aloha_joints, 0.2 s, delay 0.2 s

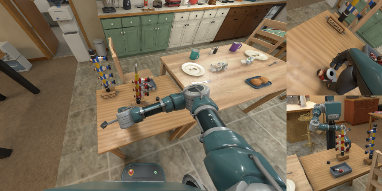R joints 72 13 -108 113 27 -76 92, 406 132 56, -1 0 -100, 93 37 -1, 35, tips 15 19 124, 24 70 126, 7 69 125, -9 41 62, -22 40 56. Torso joints 639. Base. Head 0 51. Camera 129 -1 654, 62 0 -78, 1 -100 0
[1.252, 0.231, -1.878, 1.966, 0.476, -1.334, 1.608, 0.37, 0.015, 0.019, 0.124, 0.024, 0.070, 0.126, 0.007, 0.069, 0.125, -0.009, 0.041, 0.062, -0.022, 0.040, 0.056, 0.639, 0.000, 0.000, 0.000, 0.007, 0.894]

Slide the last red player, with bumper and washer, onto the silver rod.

[1.287, 0.236, -1.828, 2.010, 0.532, -1.386, 1.599, 0.51, 0.015, 0.015, 0.124, 0.024, 0.079, 0.125, 0.006, 0.079, 0.125, -0.010, 0.041, 0.064, -0.021, 0.039, 0.059, 0.639, 0.000, 0.000, 0.000, 0.006, 0.894]
